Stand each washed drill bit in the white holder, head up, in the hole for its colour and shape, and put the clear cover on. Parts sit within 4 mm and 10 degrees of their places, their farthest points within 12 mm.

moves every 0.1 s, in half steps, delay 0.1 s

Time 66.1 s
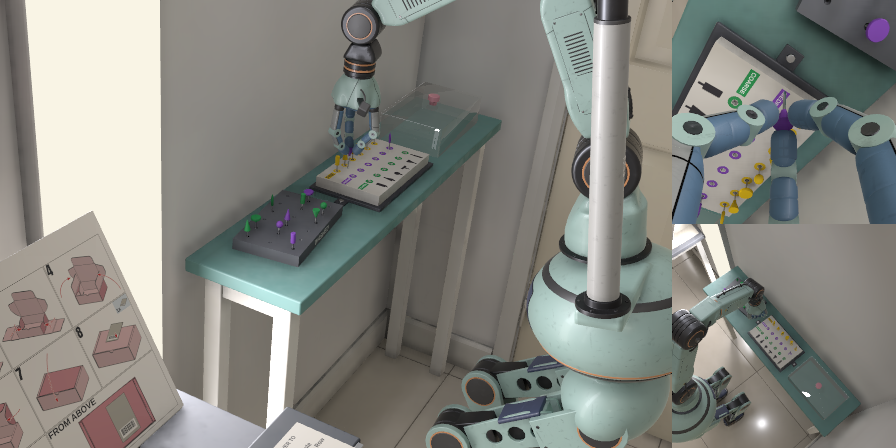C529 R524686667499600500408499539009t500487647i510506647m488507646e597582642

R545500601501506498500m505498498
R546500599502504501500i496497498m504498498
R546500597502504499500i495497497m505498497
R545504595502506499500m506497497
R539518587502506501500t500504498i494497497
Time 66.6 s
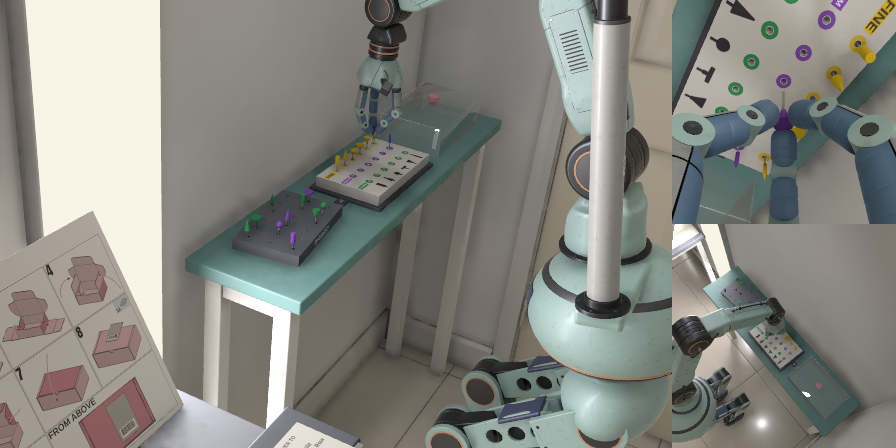C529 R537686694499600500410500543009t500488646i510506647m488507646e599583649

R531532570500504500500
R516536538501502498500
R504534514502502499500i496497498m505498498
R500520500t500503499m504498498
hold
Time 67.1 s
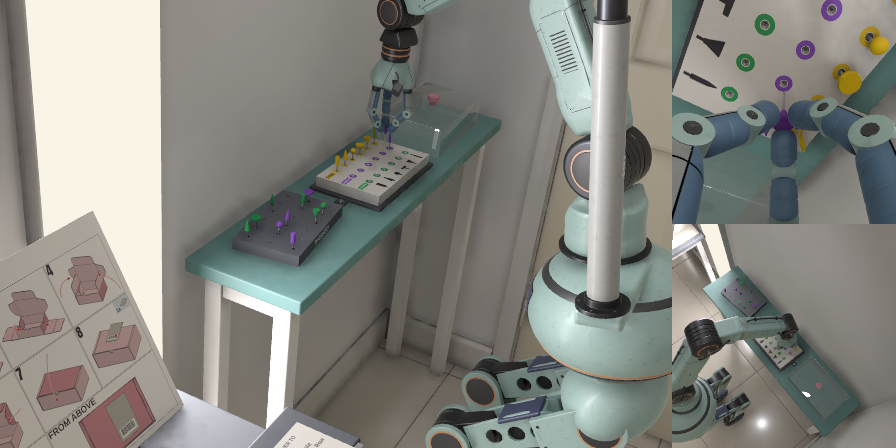C529 R544693709500600500411500546009t500488646i510506647m488507646e597587656

hold
hold
hold
R499510502
R501520504
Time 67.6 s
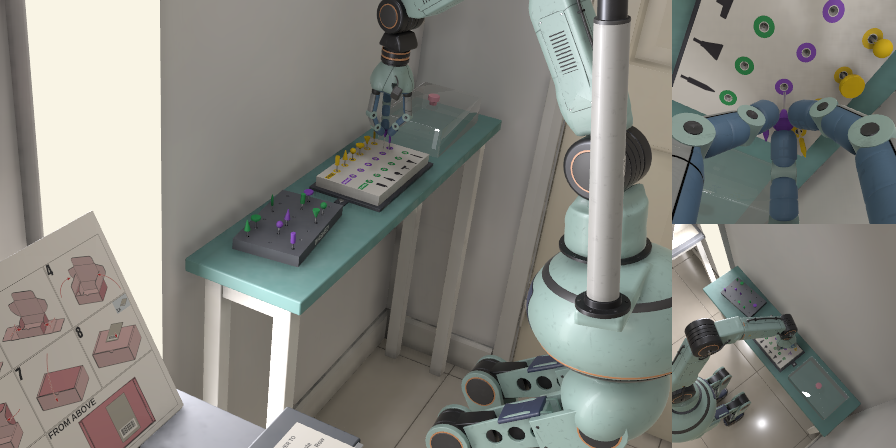C529 R544695709500600500411500547009t500488647i510506647m488507646e597587656

R501524502
R500522500
R499520498
R499516498t500502499i497498499m503498499
R498510499t500501500i499499500m501499500
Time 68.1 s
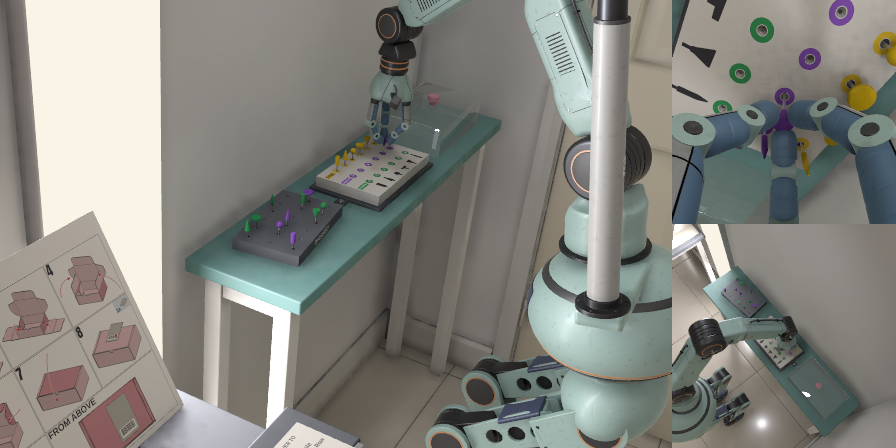C529 R544700710500600500411500547009t500488647i510506647m488507646e595588658

Rt500499500i501501500m499501500
Rt500497500i503502500m497502500
Rt500496500i504502500m497502500
hold
Ri502501500m499500500
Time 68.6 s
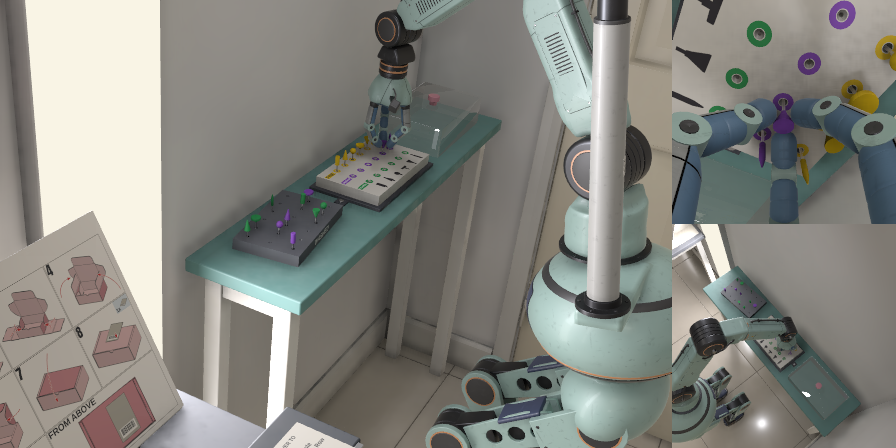C529 R543702709500600500411500547015t500485647i513507647m486508647e594589659

Rt500499500
R500496500
R500486500
R499474498t500497500i503502500m498502500
R490460485
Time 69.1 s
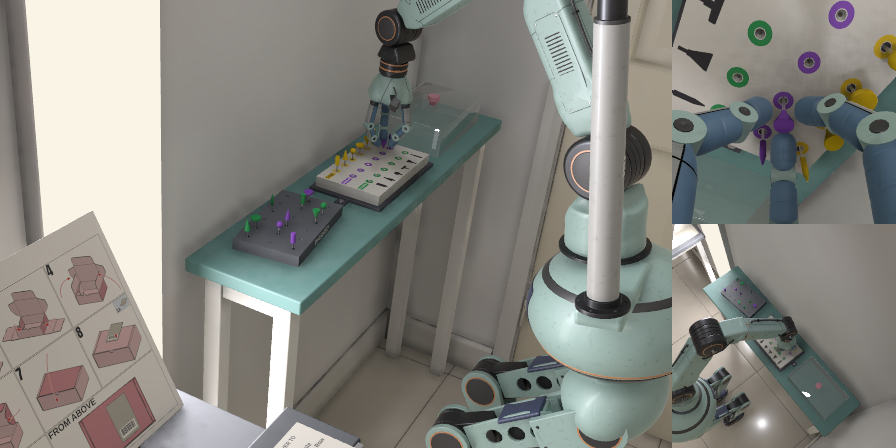C529 R543700709500600500411500547018t500483647i515508647m485508647e595588658

R477456464500498500500t500497500m498502500
R460474438500496500500
R445496417500494500500
R439506409500494500500
R438506408498496499500
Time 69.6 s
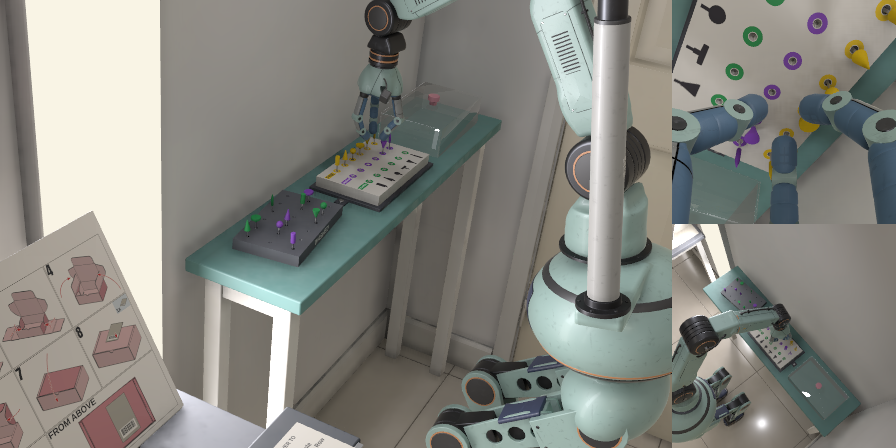C529 R535693697500600501410499544024t500479647i517510647m483510647e595585652

R439508411498496499500
R439508411498494501500
R439508409499494502500
R441508409500494500500
R442508414498494499500
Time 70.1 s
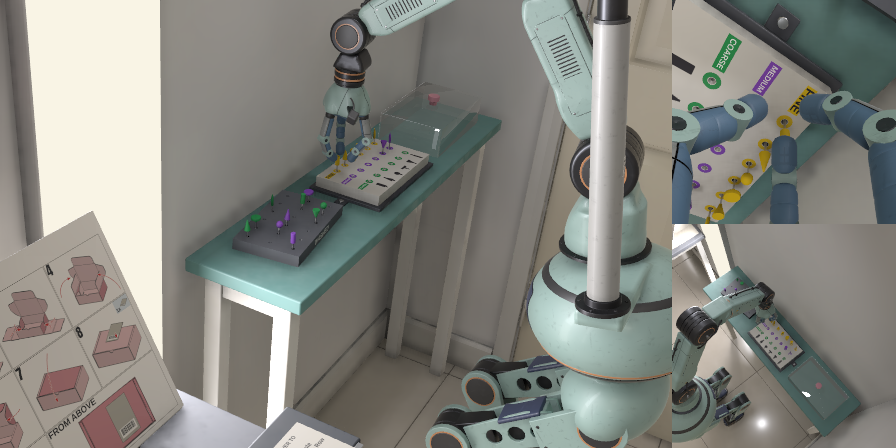C529 R518695671500600501408500540024t500479647i517510647m483510647e588588645

R445508419498496501500
R457506435499496502500
R472502454499494502500
R486502477
R495502494
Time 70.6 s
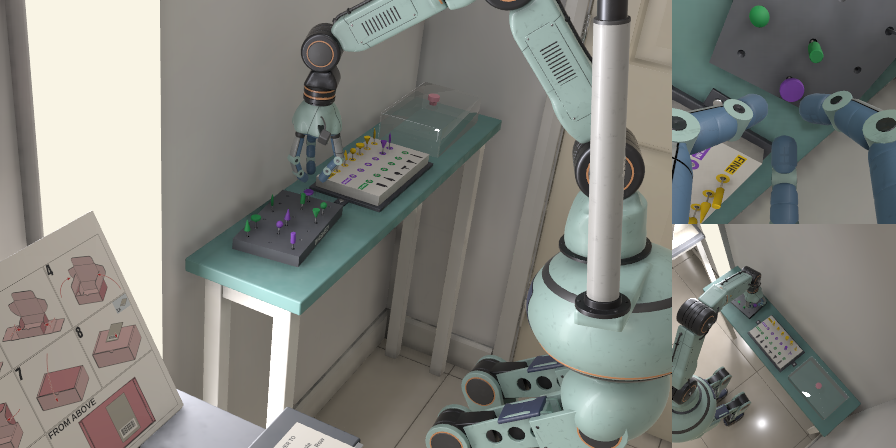C529 R505697652500600501406500535024t500479647i518510647m483510647e581592640

hold
hold
R499514502
R499530504
R499536502
